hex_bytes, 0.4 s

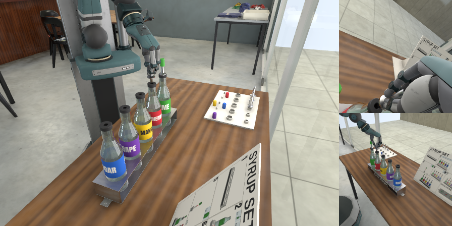R -63 235 628, 0 100 0, 58 0 -81, 0, tips 15 39 124, 24 54 125, 6 55 125. Base. Camera 506, 0 54 84, 100 1 0

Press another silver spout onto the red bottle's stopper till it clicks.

80B7F2894800800800FFF800800800800800800800800800800800800
